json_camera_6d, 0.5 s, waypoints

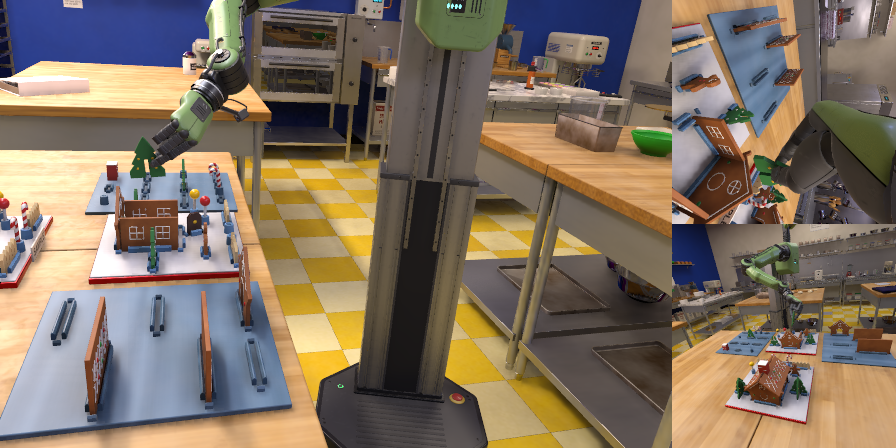R -327 -118 1024, -78 62 11, 23 44 -87, 0, tips 16 36 124, 17 52 126, 6 45 62, -10 43 56. Base. Camera 471, 8 -93 -36
{"arm": {"position": [-0.327, -0.118, 1.024], "rotation": [0.584, 0.652, 0.484, 0.230, 0.439, -0.869], "gripper": 0.000, "thumb": [0.016, 0.036, 0.124], "index": [0.017, 0.052, 0.126], "middle": [0.006, 0.045, 0.062], "ring": [-0.010, 0.043, 0.056]}, "base": [0.000, 0.000, 0.000]}

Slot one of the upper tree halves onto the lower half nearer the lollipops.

{"arm": {"position": [-0.327, -0.117, 1.024], "rotation": [0.584, 0.654, 0.482, 0.229, 0.436, -0.870], "gripper": 0.000, "thumb": [0.019, 0.047, 0.120], "index": [0.019, 0.042, 0.121], "middle": [0.006, 0.044, 0.063], "ring": [-0.010, 0.043, 0.056]}, "base": [0.000, 0.000, -0.073]}
